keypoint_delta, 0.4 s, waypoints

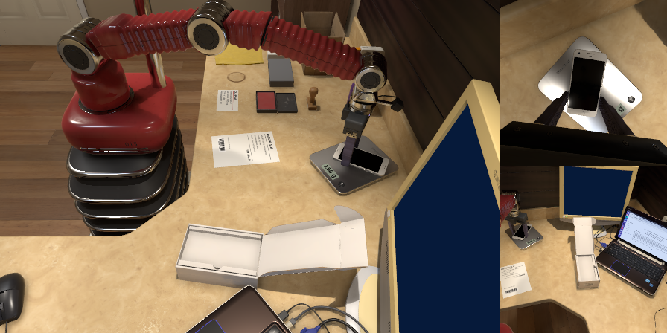R 307 740 736, 3 100 -2, -47 0 -88, 75. Camera 1533, 1 74 68, 100 -1 0

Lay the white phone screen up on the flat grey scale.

R498465501511501520489501479
